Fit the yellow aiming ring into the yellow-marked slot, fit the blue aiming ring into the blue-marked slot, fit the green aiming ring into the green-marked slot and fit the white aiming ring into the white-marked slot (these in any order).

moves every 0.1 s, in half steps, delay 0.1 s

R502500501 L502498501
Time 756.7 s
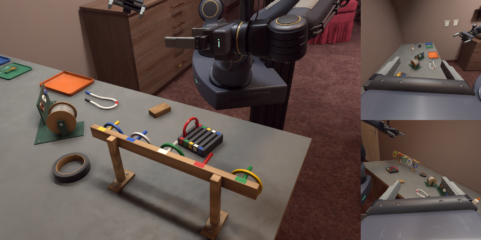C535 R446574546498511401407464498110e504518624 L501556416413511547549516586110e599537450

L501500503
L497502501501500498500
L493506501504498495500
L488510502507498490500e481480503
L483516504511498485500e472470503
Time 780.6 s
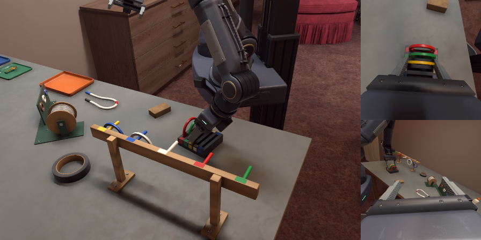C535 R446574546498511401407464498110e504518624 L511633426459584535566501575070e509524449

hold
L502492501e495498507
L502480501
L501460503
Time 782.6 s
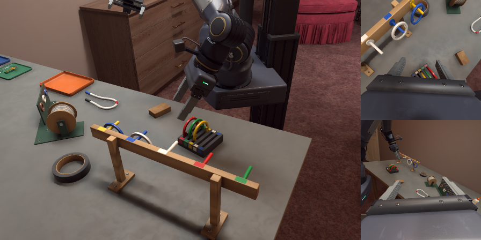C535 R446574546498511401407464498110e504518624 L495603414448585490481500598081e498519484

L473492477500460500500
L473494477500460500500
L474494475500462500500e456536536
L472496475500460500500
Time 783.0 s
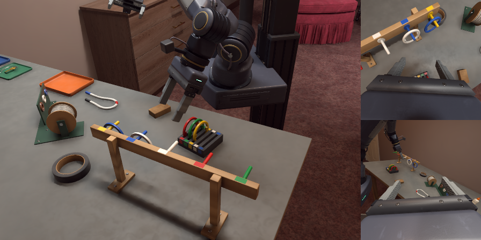C535 R446574546498511401407464498110e504518624 L489602409453585476454500589081e490525492

L474496475500460500500
L474498475498462499500
L474500475498462499500
L474502474500460500500
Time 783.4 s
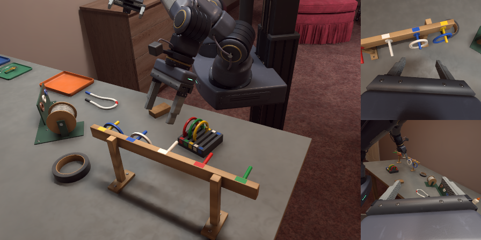C535 R446574546498511401407464498110e504518624 L483602405461585465433500574081e484531496

L474504474500460500500
L480504476499466502500
L486504483499476502500e476536505
L492502488500486500500
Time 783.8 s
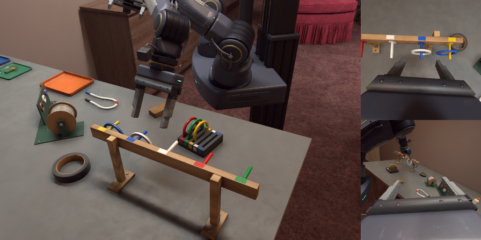C535 R446574546498511401407464498110e504518624 L478603399472585455415500553081e476542501

L496502494
hold
hold
hold
L499506497
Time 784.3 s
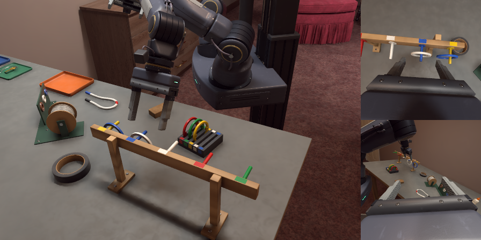C535 R446574546498511401407464498110e505518624 L477603399473585455414500551081e475543500

L496516489
L491530481499500502500
L489540476
L488540477
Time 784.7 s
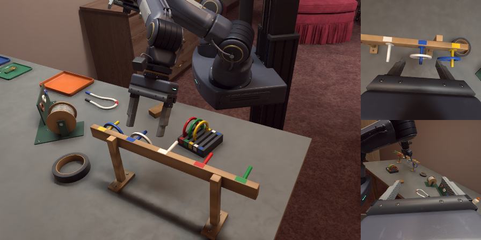C535 R446574546498511401407464498110e504518624 L475609395473585454414500551081e473545496

L491532481
L494520489
L499512493
hold
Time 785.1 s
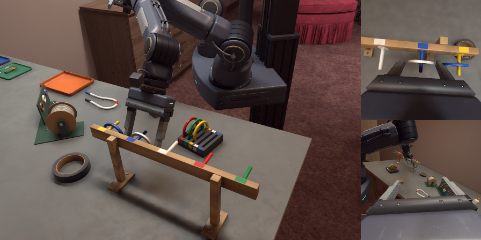C535 R446574546498511401407464498110e504518624 L473614392473585454414500551081e472547493

hold
hold
L502498501500502500481
Le496506498
hold
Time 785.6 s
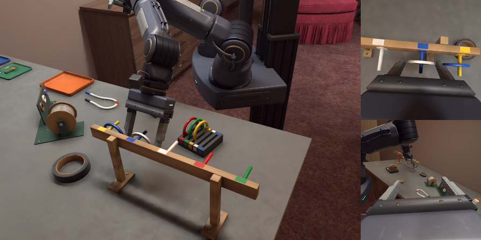C535 R446574546498511401407464498110e504518624 L473615392472585455414500552081e472547493

hold
hold
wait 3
L504490506500500500490
L511482516
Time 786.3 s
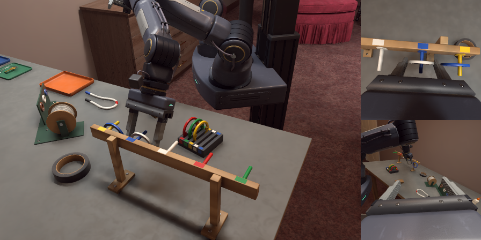C535 R446574546498511401407464498110e504518624 L473615392472585455414500552069e471548493

L523480536
L533484554
L535490555500512500500e519476537
L533494545500524500500e521470511
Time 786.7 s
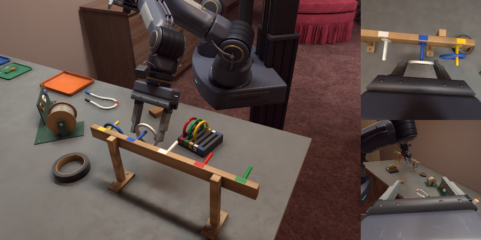C535 R446574546498511401407464498110e504518624 L478611400472585455415500552069e475543501

L530496532502532501500e524462491
L526496525502536501500e526460476
L526496520500540500500
L527498518500540500500
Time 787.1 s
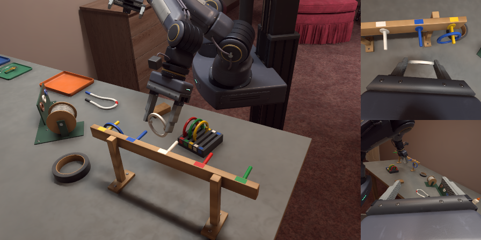C535 R446574546498511401407464498110e504518624 L484610407462585463430500571069e480535497

L526498516500538500500
L526498516500538500500
L528498516500540500500
L529498515500540500500e529474454
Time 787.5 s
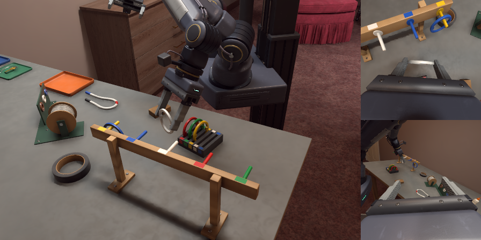C535 R446574546498511401407464498110e504518624 L489610411453585475453500588069e487527488

L529500513500538500500e529480454
L529500513500538500500
L529498515500540500500
L529496515500540500500
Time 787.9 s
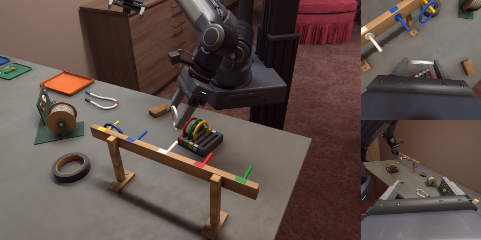C535 R446574546498511401407464498110e504518624 L495610413448585489480500598069e494522479

L529498515502538501500
L529500513501538498500
L529502513501538498500
L529502515500538500500
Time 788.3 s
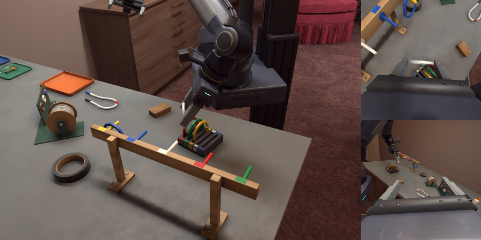C535 R446574546498511401407464498110e504518624 L501610416447585504508500600069e501519471

L530502515500540500500e527492468
L530504515500540500500e523496471
L529504515500540500500e523498471
L529506515500538500500
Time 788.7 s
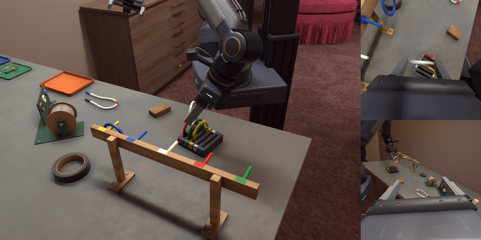C535 R446574546498511401407464498110e504518624 L507611419451585520537500593069e507518465

L529506515500538500500
L527508514500538500500
L524506510500530500500
L520504509500522500500
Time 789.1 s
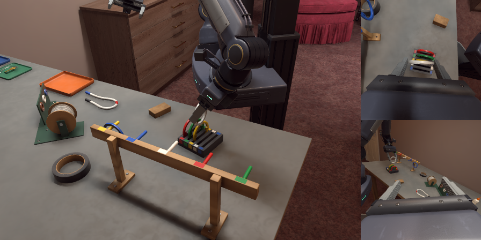C535 R446574546498511401407464498110e504518624 L511612422457585531558500581069e510517461

L513502506
L506500502500504500500
hold
hold
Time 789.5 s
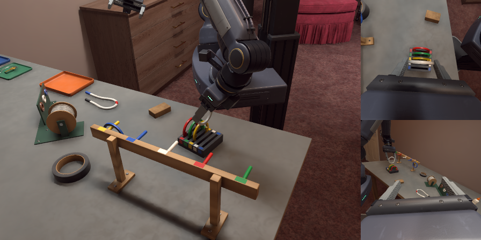C535 R446574546498511401407464498110e504518624 L514613423460585535566500575069e512517459

L502510501
L501524503
L501542503498502499500
L502550501
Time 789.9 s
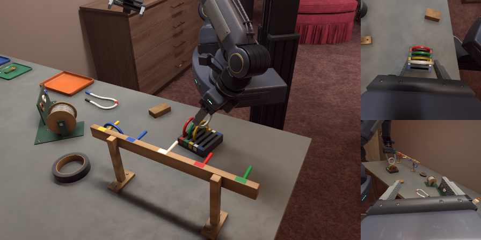C535 R446574546498511401407464498110e504518624 L514618423461585535567500575069e511519457

L502550501e479528469
L502542501
L502532501
L502522501
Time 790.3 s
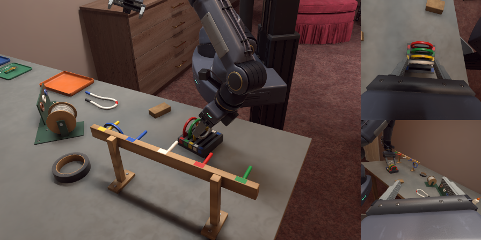C535 R446574546498511401407464498110e504518624 L514627423461585535567500574069e508523452

L502520501
L502518501
L502516501
L502512501
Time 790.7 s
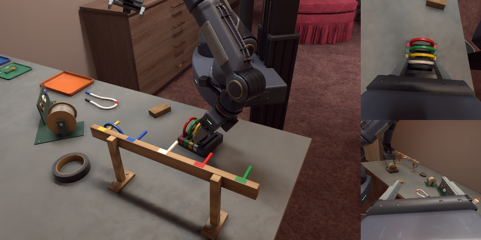C535 R446574546498511401407464498110e504518624 L514631423461585535567500574069e506526449

L502506501
hold
hold
L502498501500500500500
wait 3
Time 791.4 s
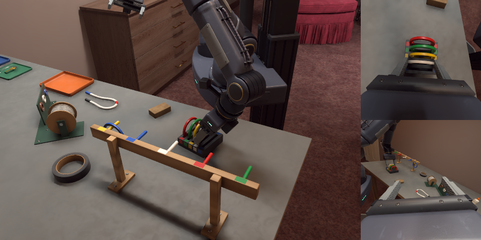C535 R446574546498511401407464498110e504518624 L514632423461585535567500575069e506527448

L502500501500500500512
hold
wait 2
L502494501
L502484501
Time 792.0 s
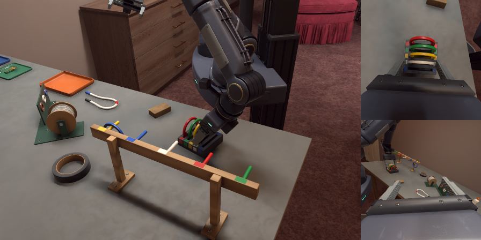C535 R446574546498511401407464498110e504518624 L514632423461585535567500575081e506527448

L502466501
L499440502
L497422501500494500500e527454553
L491420500500482500500e524458560
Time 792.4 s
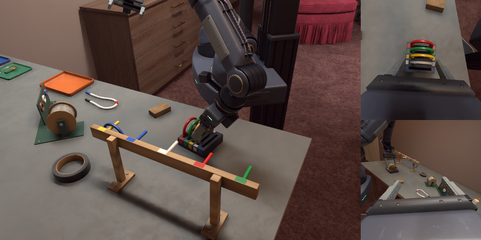C535 R446574546498511401407464498110e504518624 L514625423461585535567500575081e509522452

L483430499500470500500e511468559
L475446498500464500500e493482556
L469460495502462501500e475494548
L464470493502460501500
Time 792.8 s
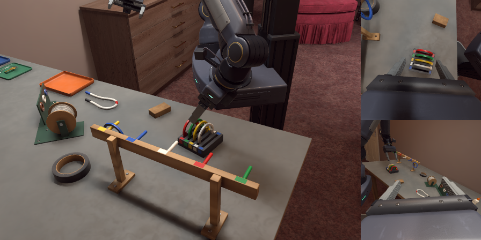C535 R446574546498511401407464498110e504518624 L511611422455585527552500586081e511515464

L459474493500460500500
L457482494499460502500
L455486494499460502500
L454490491500460500500
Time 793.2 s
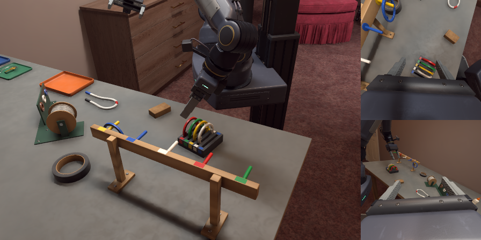C535 R446574546498511401407464498110e504518624 L501605421449585511521500598081e501518477

L454492491500460500500
L455492494499460502500
L455490494499460502500
L454492491500462500500
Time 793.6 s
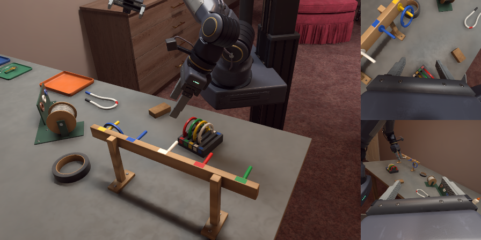C535 R446574546498511401407464498110e504518624 L492604419448585497495500600081e494521485

L454492491500462500500
L454492491499460502500e459542559
L456492492499460502500
L454494491500460500500
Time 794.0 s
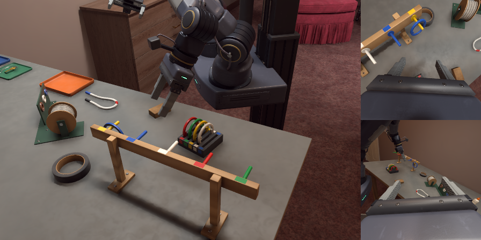C535 R446574546498511401407464498110e504518624 L481602417451585481464500593081e484531500

L455494489500460500500
L455496489499460502500
L455498487499460502500
L456502485500460500500e470558533
